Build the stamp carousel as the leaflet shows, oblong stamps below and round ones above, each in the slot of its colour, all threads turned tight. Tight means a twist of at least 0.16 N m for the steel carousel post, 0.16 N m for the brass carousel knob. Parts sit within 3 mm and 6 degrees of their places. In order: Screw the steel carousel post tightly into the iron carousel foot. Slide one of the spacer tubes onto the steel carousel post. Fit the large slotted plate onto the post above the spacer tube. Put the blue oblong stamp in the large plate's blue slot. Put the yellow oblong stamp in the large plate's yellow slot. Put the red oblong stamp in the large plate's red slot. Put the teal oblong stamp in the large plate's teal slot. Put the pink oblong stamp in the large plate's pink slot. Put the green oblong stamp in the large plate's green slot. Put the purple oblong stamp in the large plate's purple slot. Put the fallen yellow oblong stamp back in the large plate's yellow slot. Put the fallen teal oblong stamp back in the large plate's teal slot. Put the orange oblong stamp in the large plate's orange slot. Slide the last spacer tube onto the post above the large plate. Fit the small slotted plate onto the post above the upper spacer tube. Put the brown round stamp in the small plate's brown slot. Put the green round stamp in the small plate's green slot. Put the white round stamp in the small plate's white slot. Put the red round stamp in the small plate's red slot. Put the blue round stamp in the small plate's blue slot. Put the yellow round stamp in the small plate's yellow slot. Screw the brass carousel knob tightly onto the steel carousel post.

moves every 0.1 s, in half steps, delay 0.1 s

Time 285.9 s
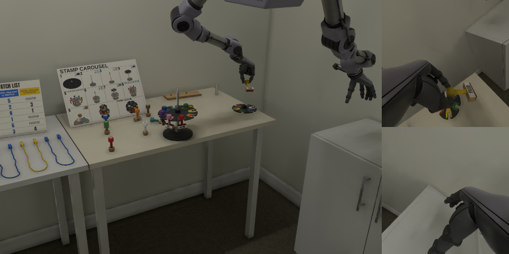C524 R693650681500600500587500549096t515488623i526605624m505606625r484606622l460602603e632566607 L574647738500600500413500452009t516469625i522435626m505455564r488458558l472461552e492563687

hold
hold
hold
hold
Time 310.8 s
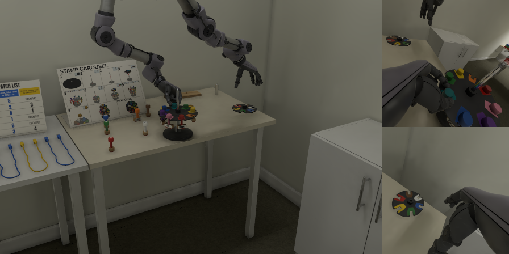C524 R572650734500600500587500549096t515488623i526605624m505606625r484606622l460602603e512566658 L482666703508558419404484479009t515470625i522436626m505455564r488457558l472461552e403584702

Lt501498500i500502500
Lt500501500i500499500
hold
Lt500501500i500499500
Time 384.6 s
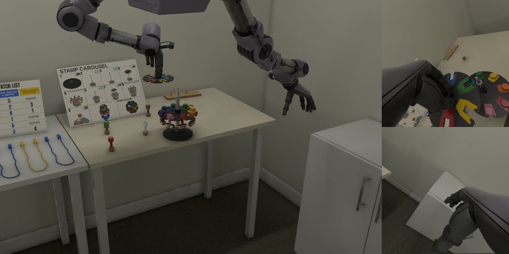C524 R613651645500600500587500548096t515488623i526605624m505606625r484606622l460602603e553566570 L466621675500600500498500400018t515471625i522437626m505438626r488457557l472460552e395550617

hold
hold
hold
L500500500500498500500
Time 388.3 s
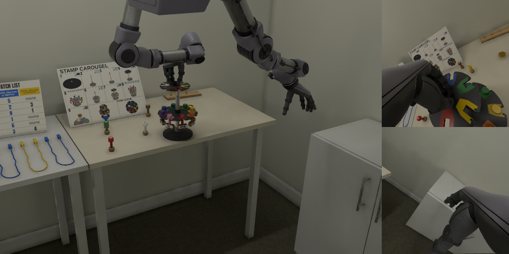C524 R613650645500600500587500548096t515488623i526605624m505606625r484606622l460602603e552566570 L486632683499600501575501434018t515471625i522437626m505438626r488457557l472460552e440583614

L508518505
L499520503
L497520499
L499526498
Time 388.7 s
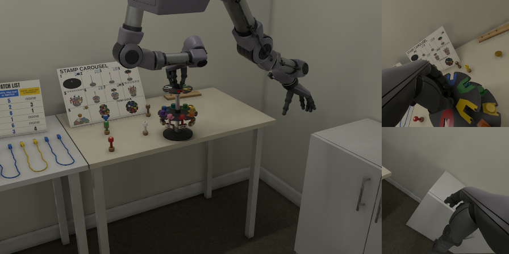C524 R613650645500600500587500548096t515488623i526605624m505606625r484606622l460602603e552566570 L488635684499600501575501434018t515471625i522437626m505438626r488457557l472460552e443584615

L500530500
L500528500
L500522500t499494499i500503499m500505498
L500512500t500498500i500501500m500502500
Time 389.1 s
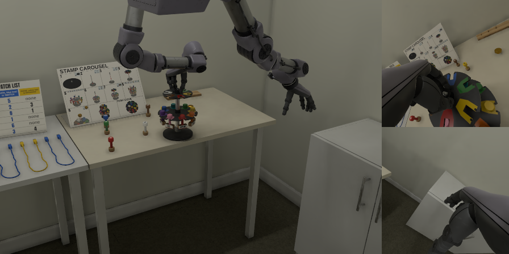C524 R613650645500600500587500548096t515488623i526605624m505606625r484606622l460602603e553566570 L488641683499600501575501434018t515471625i522437626m505438626r488457557l472460552e444584615

Lt500501500i500499500m500499500
L500500500
Li500499500m500499500
Lt500501500i500498500m500499500
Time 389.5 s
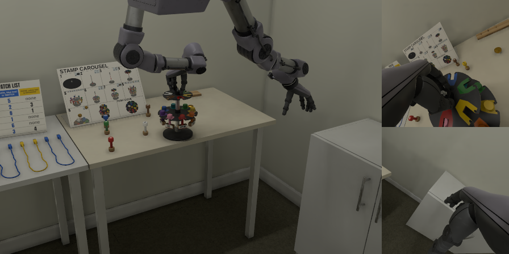C524 R613650645500600500587500548096t515488623i526605624m505606625r484606622l460602603e553566570 L488643683499600501575501434021t515472625i522436626m505437626r488457557l472460552e444584615

Lt500503500i500497500m500497500
Lt500507499i501493499m500492499r500501503l500501502
Li501493500m500492500r500501505l500501504
Lt500504500m500494500r500502506l501502505
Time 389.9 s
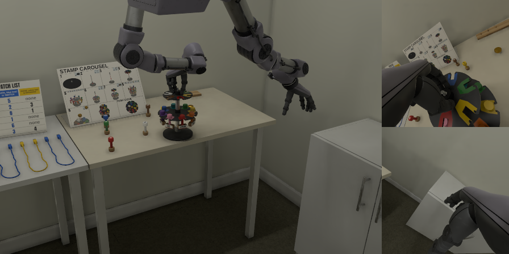C524 R613650645500600500587500548096t515488623i526605624m505606625r484606622l460602603e553566570 L488643683499600501575501434030t515476624i522432625m505432625r488458558l472461553e444584615

Lt500501500i500498500m500498500r500501505l500501504
Lr500501504l500501504
Lr500500503
hold
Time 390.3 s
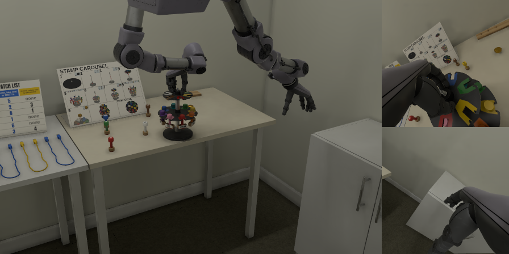C524 R613650645500600500587500548096t515488623i526605624m505606625r484606622l460602603e553566570 L488643683499600501575501434036t515479624i523428625m505428625r489460564l473462558e444584615

Lr500500501
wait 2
L500478500
L497454502
L483448522500504500500
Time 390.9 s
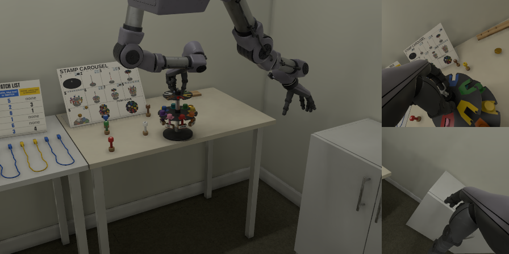C524 R613650645500600500587500548096t515488623i526605624m505606625r484606622l460602603e553566570 L488640683500600501575501434035t515479624i523428625m505428625r489460566l473462559e444584615

L467458545500508500500t500499500
L450478567500510500500
L441500578498512501500
L437520583498512501500
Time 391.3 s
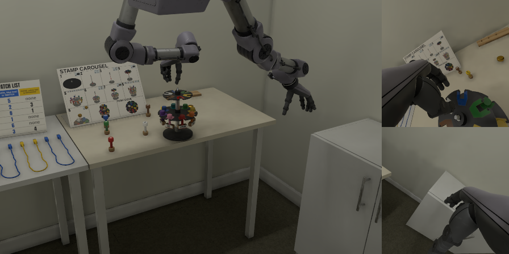C524 R613650645500600500587500549096t515488623i526605624m505606625r484606622l460602603e553566570 L480633694500600501571501429035t515478624i523428625m505428625r489460566l473462559e434581625

L439536579500512500500
L443550574500512500500
L447558569500514500500
L449562568502514499500
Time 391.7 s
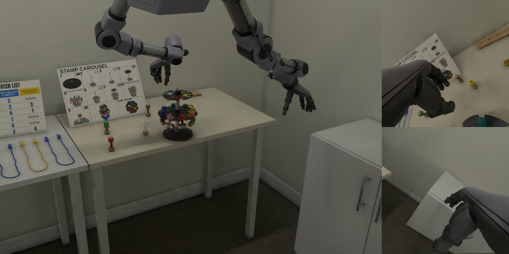C524 R613650645500600500587500548096t515488623i526605624m505606625r484606622l460602603e553566570 L467641711499600500564501423035t515478624i523428625m505428625r489460566l473462559e421572642

L448562567502512499500
L448562567500512500500
L449562568500512500500
L449562566502512499500
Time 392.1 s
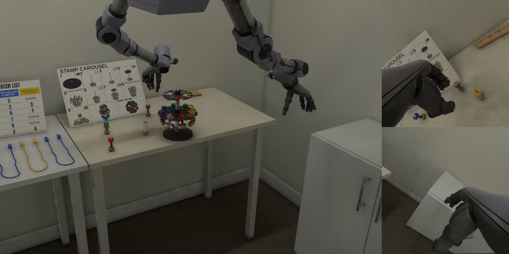C524 R613650645500600500587500548096t515488623i526605624m505606625r484606622l460602603e553566570 L456655725499600500556500417035t515478624i523428625m505428625r489460566l473462559e420569650

L453560563502512499500
L459550555500512500500
L471536540500508500500
L484522520
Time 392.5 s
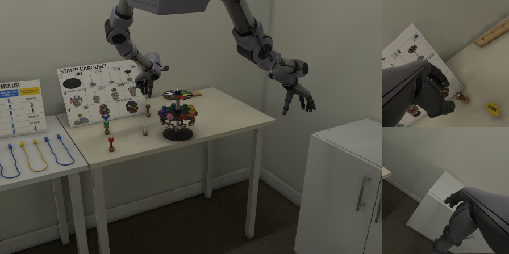C524 R613650645500600500587500548096t515488623i526605624m505606625r484606622l460602603e552566570 L446666738500600499550499413035t515478624i523428625m505428625r489460566l473462559e428571656

L496508505503502501500
hold
L501500497500500500500
hold
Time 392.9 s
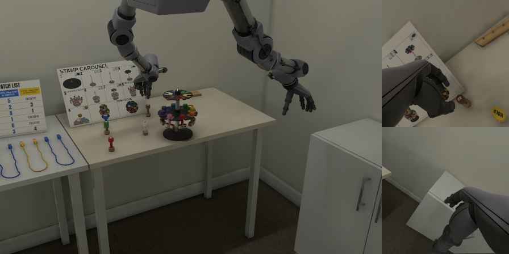C524 R613650645500600500587500548096t515488623i526605624m505606625r484606622l460602603e553566570 L445668740500600500548500413035t515478624i523428625m505428625r489460566l473462559e431572657

L500500500
L501504502
L505522504
L510542505
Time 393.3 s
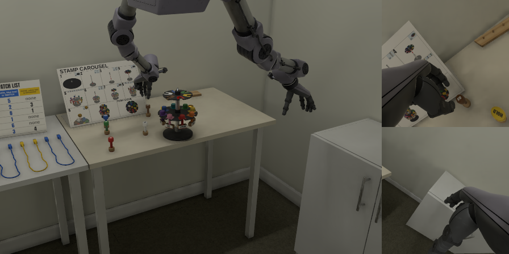C524 R613650645500600500587500548096t515488623i526605624m505606625r484606622l460602603e553566570 L445669740500600500549500413035t515478624i523428625m505428625r489460566l473462559e431572657

L512550504m500501500
L509548504501500502500
L505542504
L506532501
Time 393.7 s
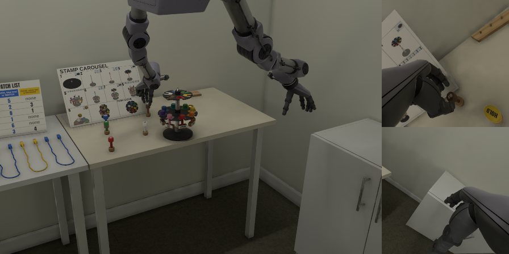C524 R613650645500600500587500548096t515488623i526605624m505606625r484606622l460602603e552566570 L447679741500600500549500413034t515478624i523428625m505429625r489460566l473462559e446576659

L501518497500500500500
hold
hold
Lt500499500i500501500m500502500
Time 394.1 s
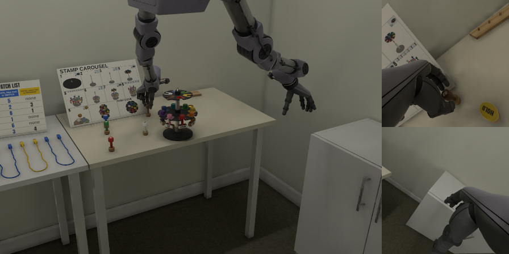C524 R613650645500600500587500548096t515488623i526605624m505606625r484606622l460602603e552566570 L447682741500600500548500413034t515478624i523428625m505429625r489460566l473462559e457576663

Lt500496500i500504500m500505500
Lm500505500
Lt500496500i500505500m500505500
Lt500496500i500505500m500505500
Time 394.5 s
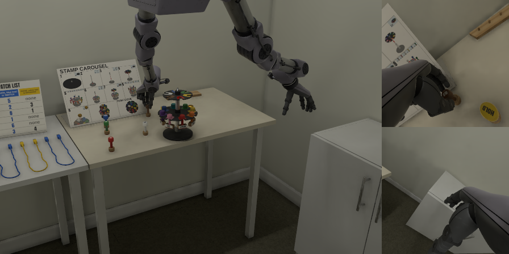C524 R613650645500600500587500548096t515488623i526605624m505606625r484606622l460602603e553566570 L447682741500600500549500413027t515474624i522432625m505434625r489460566l473462559e457576663

Li500505500m500505500
Lt500497500i500505500m500505500
Lt500501500i500505500m500501500
Li500505500
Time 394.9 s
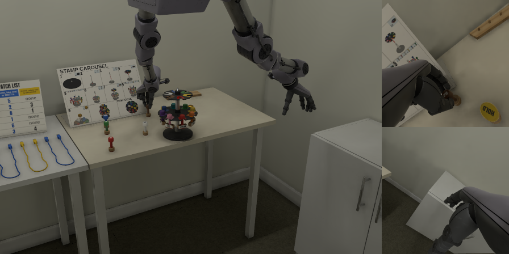C524 R613650645500600500587500548096t515488623i526605624m505606625r484606622l460602603e553566570 L447682741500600500549500413020t515472624i522437625m505438626r489460566l473462559e457576663

Li500505500
Lt500495499i500501500m500503499
Lt501489498i500501499m500505498r500500498l500500498
Lt500492499i500500499m500504499r500500497
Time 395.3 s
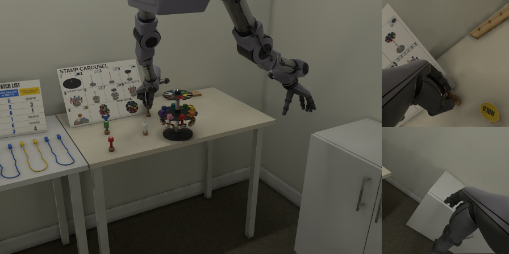C524 R613650645500600500587500548096t515488623i526605624m505606625r484606622l460602603e553566570 L447682741500600500549500413019t515473624i522440626m505438626r489460566l473462559e457576663

Li500502499l500500497
Lt500493498i500504498m500505498r500500497
Li500504499r500500497l500500498
Lt501492498l500500498
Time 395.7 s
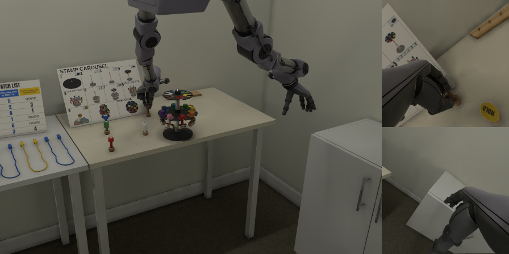C524 R613650645500600500587500548096t515488623i526605624m505606625r484606622l460602603e553566570 L447682741500600500549500413018t515472624i522440625m505438626r489460562l473462556e457576663

L501498502t501493498i500502499r500500497l500500498
L499484503t501494499l500500498
L498468501i500502500m500504499r500499498l500499498
L497458492500502500500t500495499i500502500
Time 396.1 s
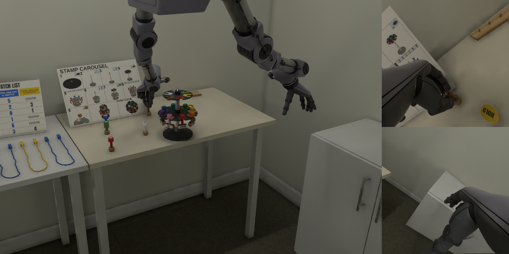C524 R613650645500600500587500548096t515488623i526605624m505606625r484606622l460602603e553566570 L447680741500600500549500413018t516472624i522439625m505439625r489460559l473462554e453576661

L505454471500504500500r500499500
L509450447500508500500t500494499m500504498
L510446427499510498500
L513444416499512498500
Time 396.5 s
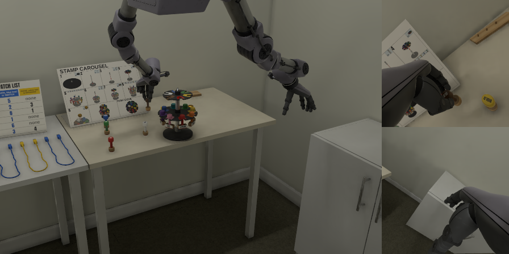C524 R613650645500600500587500549096t515488623i526605624m505606625r484606622l460602603e553566570 L448670733499600500545501411018t515472624i522439625m505439626r488459559l473461553e432574653

L513440406499512498500
L512440407500512500500
L515440408500512500500
L516442407499514498500
